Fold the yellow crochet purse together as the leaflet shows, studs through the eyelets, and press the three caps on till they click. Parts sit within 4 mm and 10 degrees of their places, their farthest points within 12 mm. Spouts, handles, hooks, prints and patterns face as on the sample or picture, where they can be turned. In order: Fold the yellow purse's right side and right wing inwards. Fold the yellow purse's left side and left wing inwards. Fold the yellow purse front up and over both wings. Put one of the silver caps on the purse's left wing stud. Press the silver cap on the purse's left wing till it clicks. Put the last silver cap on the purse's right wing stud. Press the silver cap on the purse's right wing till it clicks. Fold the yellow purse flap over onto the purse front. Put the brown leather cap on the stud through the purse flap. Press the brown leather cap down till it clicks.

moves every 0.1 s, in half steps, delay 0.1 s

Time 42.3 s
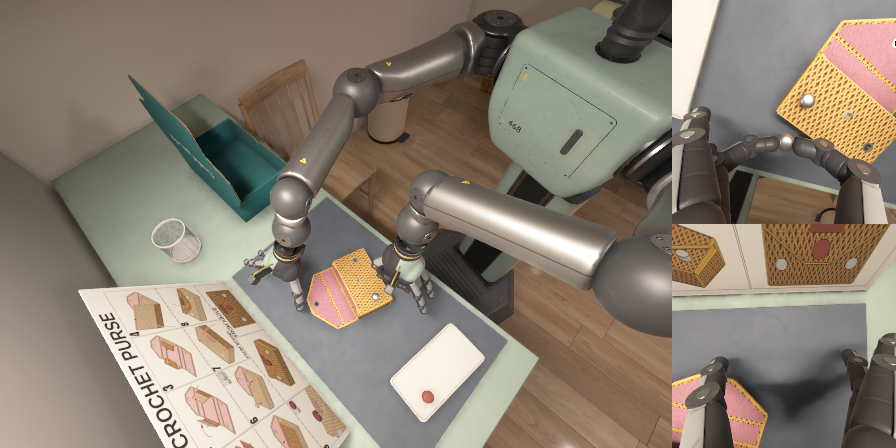C559 R456682314471594483429491570126t500425645i523602630m500574647r477602630e509602392 L524678313491598485415500553012t500518629i523414642m500488630r477414642e575574276

L429502572502470501500e448510603
L438504563500472500500
L455506546500478500500
L474506528500484503500
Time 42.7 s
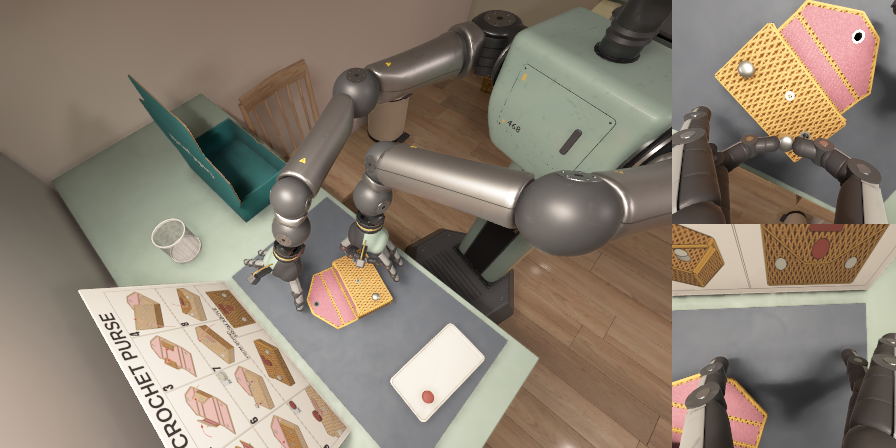C559 R456682314471594483429491570126t500425645i523602630m500574647r477602630e509602392 L508679329495598483405501532012t500518629i523414642m500488630r477414642e564576298

L489504512500492503500
L498502503
hold
hold
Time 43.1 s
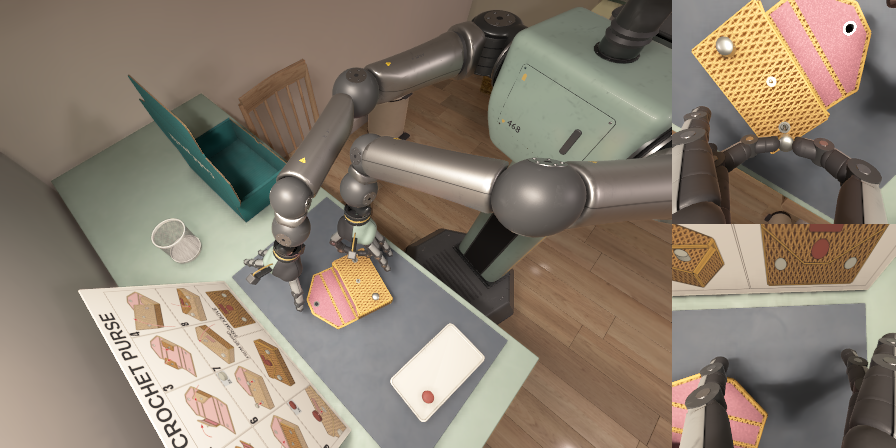C559 R456682314471594483429491570126t500425645i523602630m500574647r477602630e509602392 L504680333496598483403500525012t500518629i523414642m500488630r477414642e561579304

hold
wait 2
L504498498
hold
L504498498
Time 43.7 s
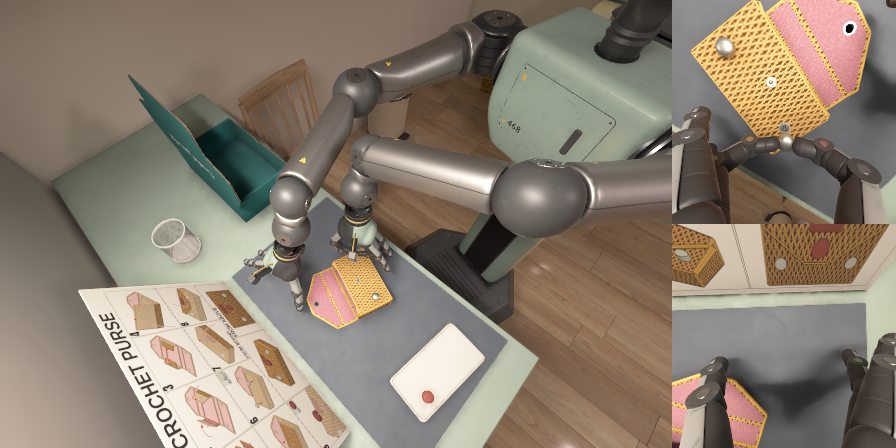C559 R456682314471594483429491570126t500425645i523602630m500574647r477602630e509602392 L504680333496598483403500525012t500518629i523414642m500488630r477414642e561579304

hold
hold
L502502494
L501504488500498500500
L502508487
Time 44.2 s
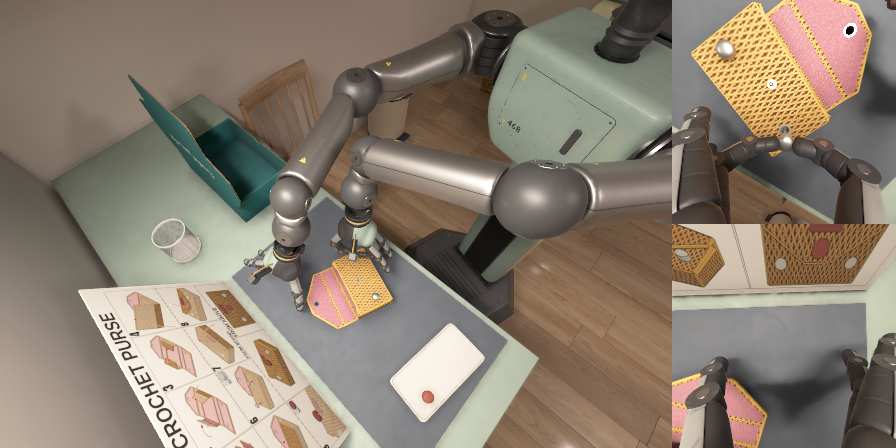C559 R456682314471594483429491570126t500425645i523602630m500574647r477602630e509602392 L504680332496598483403500525012t500518629i523414642m500488630r477414642e562579303

L503508492
L502508497
L503508500
L503508500
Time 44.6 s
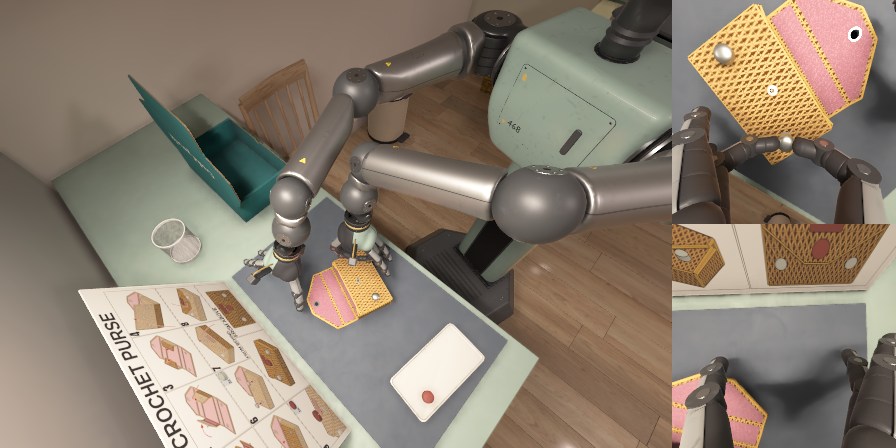C559 R456682314471594483429491570126t500425645i523602630m500574647r477602630e509602392 L504682330496598483403500524012t500518629i523414642m500488630r477414642e561580302

L503506500
L503504500
hold
L503500500t500498499
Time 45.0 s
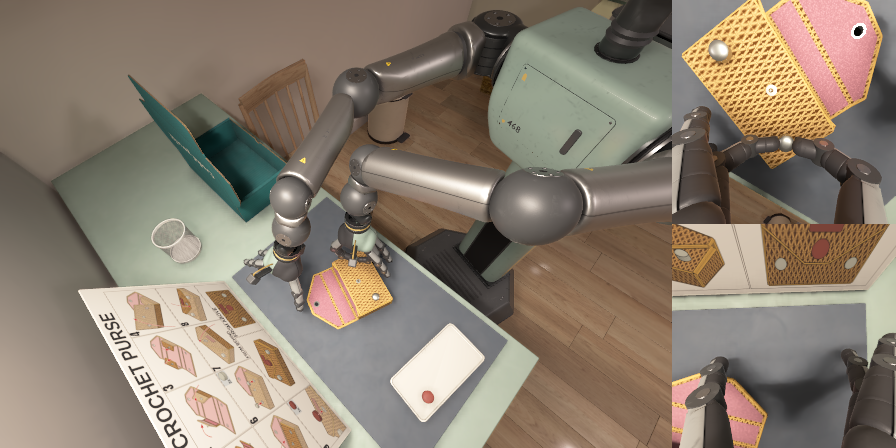C559 R456682314471594483429491570126t500425645i523602630m500574647r477602630e509602392 L504684330496598483403500524011t500518629i523414642m500488630r477414642e561581303

Li500498499m500503498r500498499
Li500497498r500497498
Li500496497r500496497
Lt500499500m500502499
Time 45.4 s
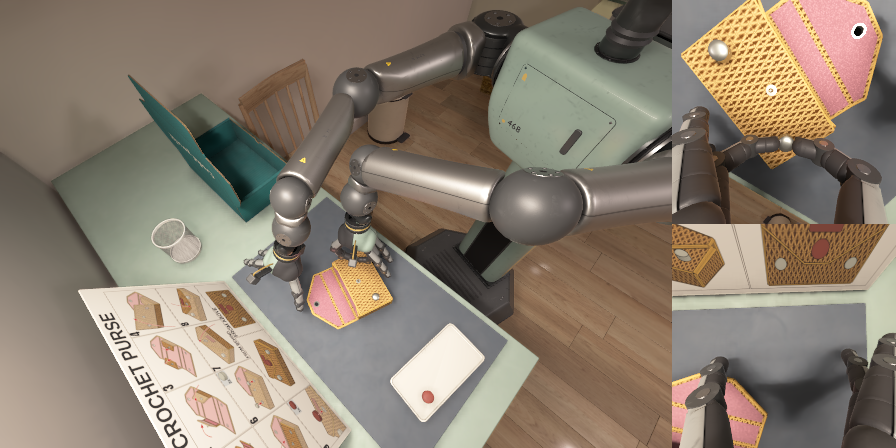C559 R456682314471594483429491570126t500425645i523602630m500574647r477602630e509602392 L504684330496598483403500524012t500518629i523412641m500488630r477412641e561582303

L504498501i500499500m500501500r500499500
L504496501t500501500i500502502m500499500r500502502
L503494500
L503494500t500502500m500498500
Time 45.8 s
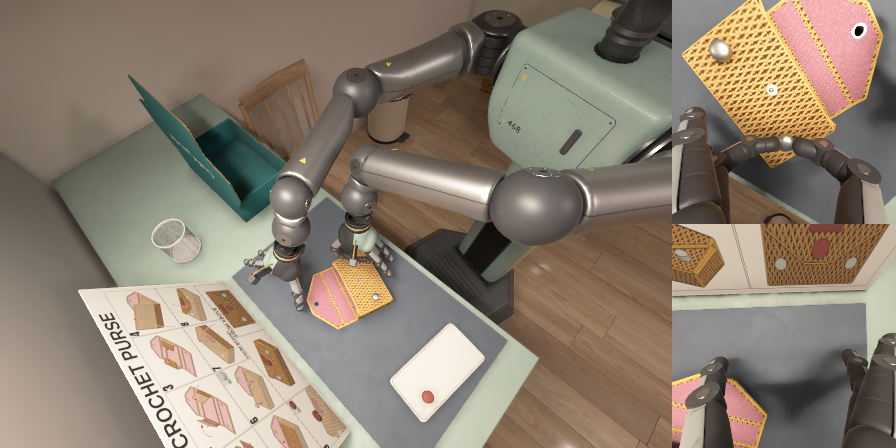C559 R456682314471594483429491570126t500425645i523602630m500574647r477602630e509602392 L504684330496598483403500524012t500518629i523411640m500488630r477411640e561581302

L502492501t500504500i500495496m500494500r500495496
L502490504t500505500i500495496m500493500r500495496
Lt500503500i500489491r500489491
L503496500
